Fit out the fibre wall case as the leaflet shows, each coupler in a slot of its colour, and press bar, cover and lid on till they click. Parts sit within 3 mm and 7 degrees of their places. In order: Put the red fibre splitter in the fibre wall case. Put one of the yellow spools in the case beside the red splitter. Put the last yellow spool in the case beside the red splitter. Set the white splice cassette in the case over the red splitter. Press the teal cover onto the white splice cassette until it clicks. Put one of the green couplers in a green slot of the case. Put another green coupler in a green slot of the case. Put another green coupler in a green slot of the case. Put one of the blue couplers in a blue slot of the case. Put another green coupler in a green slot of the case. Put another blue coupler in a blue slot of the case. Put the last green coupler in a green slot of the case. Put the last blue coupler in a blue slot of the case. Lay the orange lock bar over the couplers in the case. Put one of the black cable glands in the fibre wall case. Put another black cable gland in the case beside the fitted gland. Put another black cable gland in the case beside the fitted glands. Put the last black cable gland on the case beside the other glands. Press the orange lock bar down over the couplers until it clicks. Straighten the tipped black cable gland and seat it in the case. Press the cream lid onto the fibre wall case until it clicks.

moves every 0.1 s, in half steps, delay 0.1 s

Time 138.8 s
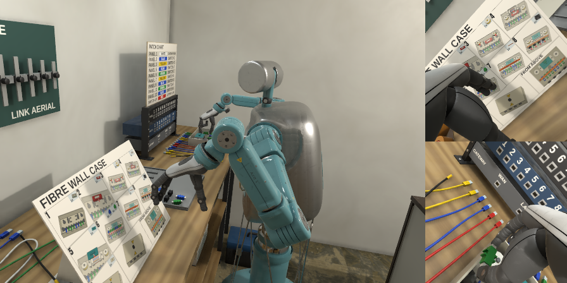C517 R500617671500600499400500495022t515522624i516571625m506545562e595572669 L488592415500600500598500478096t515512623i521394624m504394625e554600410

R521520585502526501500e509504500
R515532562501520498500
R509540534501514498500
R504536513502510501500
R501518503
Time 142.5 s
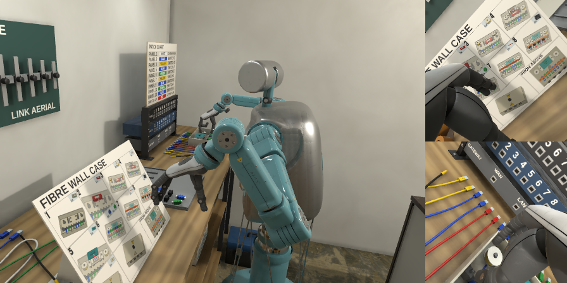C517 R499617668501600500400501494029t515516624i515577625m506544574e595572669 L488592415500600500598500478096t515512623i521394624m504394625e554599410

R471502395497474501500
R471500395498476499500
R471500395500476500500
R471500395500474500500
R471500395499474502500
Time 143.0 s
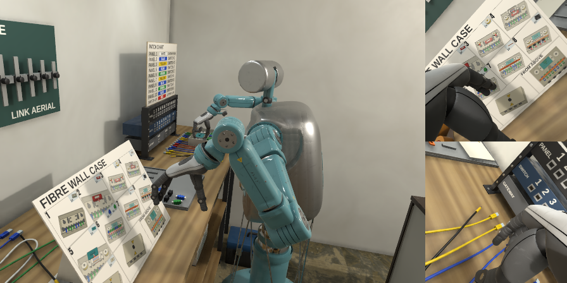C517 R491617638501600501405501469029t515516624i515577625m506544574e580570672 L488592415500600500598500478096t515512623i521394624m504394625e554599410

R471500395497474501500e424486503
R471500395498474499500e417480499
R471498395500474500500
R471502395500476500500
R471500395499476502500
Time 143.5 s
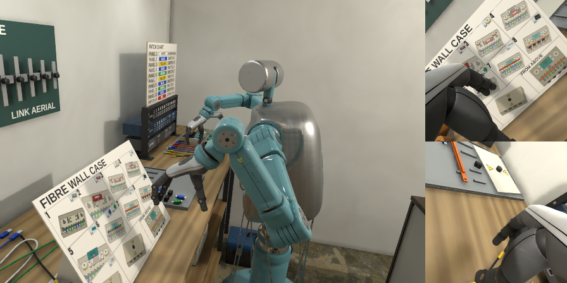C517 R484617613501600501413501450029t515516624i515577625m506544574e563566672 L488592415500600500598500478096t515512623i521394624m504394625e554599410

R473500396499474502500
R473500396497474501500
R471500397497474501500e404492454
R471500397500476500500e404488446
R471500395500476500500e408488438
